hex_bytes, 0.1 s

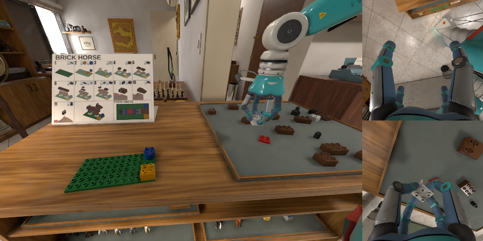R 231 175 351, 1 100 0, 98 -1 -18, 25, tips 0 -19 122, 19 0 122, 0 19 122, -19 0 122. L -399 -209 -93, 1 100 0, 82 0 58, 126, tips 0 73 123, 73 0 123, 0 -73 123, -73 0 123. Base. Head -35 28. Camera 1098, 0 46 89, 100 0 0

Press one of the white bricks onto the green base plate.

7A16DD8047F07FE7C5EBA800800800800800800800800800800800800800800800800800800000800800800800800800800800800800800800800800800800800
